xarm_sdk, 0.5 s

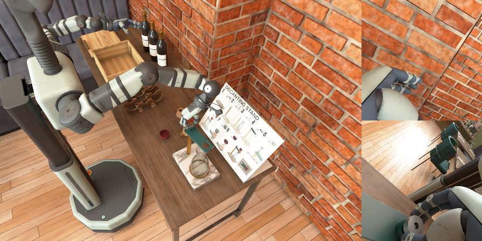R 484 -332 270, 2 -2 -100, -99 15 -3, 20, tips 13 21 104, 20 53 105, 6 54 105, -8 36 47. L 484 270 422, 44 -88 -18, -90 -44 -2, 81, tips 13 10 103, 18 -89 104, 3 -89 105, -11 -90 102. Base. Camera 127 -876 1112, 31 54 -78, 88 -48 1
right.set_servo_cartesian([484.3, -331.7, 270.1, -178.5, -0.7, -98.8])
right.set_gripper_position(212)
right.move_thumb(13.4, 20.8, 104.3)
right.move_index(20.5, 53.2, 105.4)
right.move_middle(5.7, 53.7, 104.8)
right.move_ring(-8.2, 35.9, 46.7)
left.set_servo_cartesian([484.4, 269.6, 422.0, -174.1, -79.6, -69.5])
left.set_gripper_position(850)
left.move_thumb(12.6, 10.3, 103.3)
left.move_index(17.8, -89.0, 104.3)
left.move_middle(3.4, -89.5, 105.3)
left.move_ring(-10.6, -90.1, 102.1)
base.move(0.0, 0.0, 0.0)

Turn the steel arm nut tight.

right.set_servo_cartesian([484.3, -330.0, 269.9, -178.5, -0.1, -101.0])
right.set_gripper_position(68)
right.move_thumb(12.1, 20.4, 104.2)
right.move_index(20.7, 53.0, 104.3)
right.move_middle(6.1, 53.4, 104.5)
right.move_ring(-8.2, 35.1, 47.3)
left.set_servo_cartesian([484.7, 270.3, 421.4, -174.8, -79.7, -68.8])
